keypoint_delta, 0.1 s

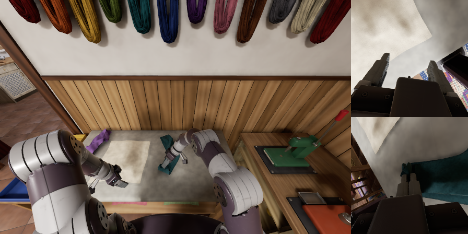R -70 725 390, -54 79 -28, 39 53 75, 5. L -302 681 286, 17 97 19, 71 1 -70, 80. Base. Camera 1629, 0 63 77, 100 0 0

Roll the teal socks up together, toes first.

R503506504502503503498498496 L500500499 B500500500
